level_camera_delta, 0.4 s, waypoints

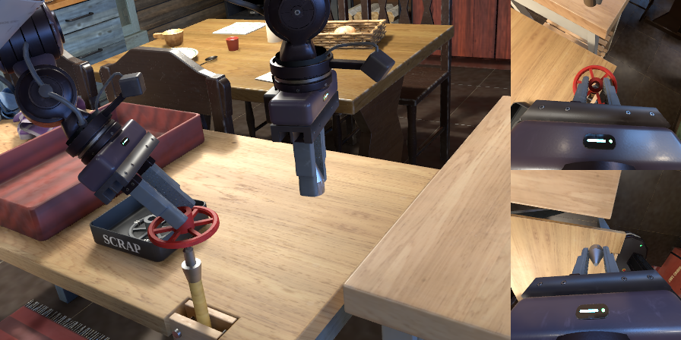R 26 333 628, 0 100 0, -38 0 -93, 26. L -143 359 636, 63 77 -11, -18 0 -98, 26. Base. Camera 1332, -6 44 89, 99 13 0

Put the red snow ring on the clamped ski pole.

R500500500500500500474 L500524500500500500474 B500500500
